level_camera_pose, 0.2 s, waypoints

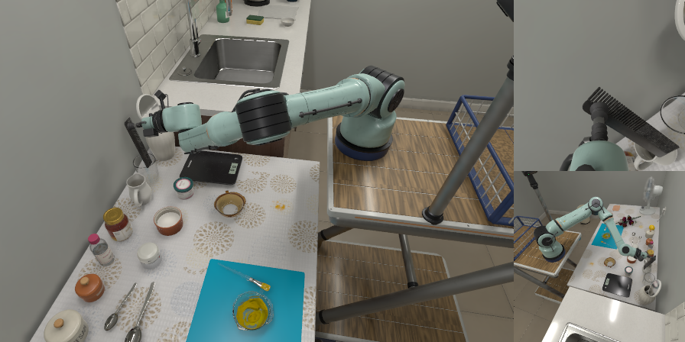R -402 603 816, -97 24 8, 22 68 69, 0. Camera 879, 0 70 71, 100 0 0
R400651454403524508522568569000

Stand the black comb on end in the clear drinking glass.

R395652462401512508514562577000
